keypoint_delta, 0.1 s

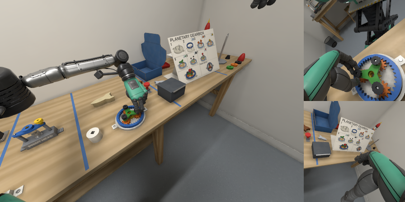R 238 -3 264, -1 100 0, 9 0 100, 96, tips 15 -12 123, 21 106 124, 4 106 125, -13 107 122, -28 104 102. L -92 331 329, 0 100 0, -56 0 83, 14, tips 11 -33 124, 24 -64 126, 6 -59 124, -10 -43 56, -22 -42 51. Base. Camera 384, -5 66 75, 100 7 0

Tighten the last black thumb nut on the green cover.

R498499499500501500500500500 L497501498506499489490499512t504489496i499511497m500501500r500500500l501500500 B500500500
